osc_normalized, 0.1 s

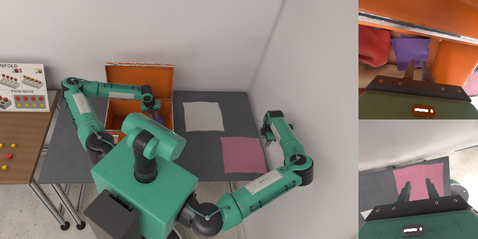R 746 -290 156, 9 -11 -99, -82 -58 -1, 41. L 548 339 102, 17 -15 -97, 58 -78 22, 20. Base. Camera -278 -287 1329, 56 31 -77, 56 -83 8

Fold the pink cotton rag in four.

[0.000, 0.000, 0.000, 0.000, 0.000, 0.000, 0.25, 0.002, 0.004, 0.005, -0.012, 0.001, 0.001, 0.63, 0.000, 0.000, 0.000]
